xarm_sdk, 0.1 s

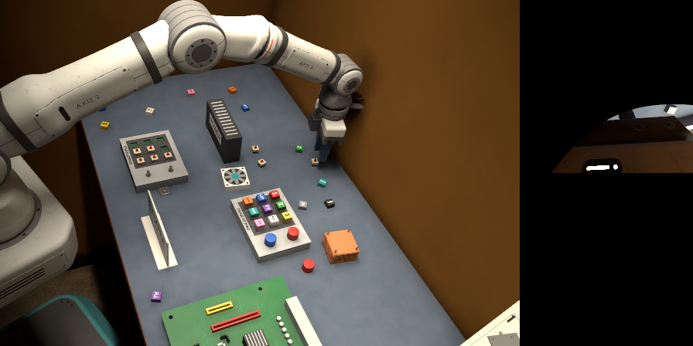R 743 -211 44, -1 0 -100, -59 -81 1, 30. Camera -57 -707 880, 54 45 -71, 73 -68 12
arm.set_servo_cartesian([743.5, -211.4, 44.1, 179.6, 0.3, -36.1])
arm.set_gripper_position(235)

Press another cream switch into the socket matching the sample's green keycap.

arm.set_servo_cartesian([737.2, -207.1, 31.2, 179.6, 0.2, -36.1])
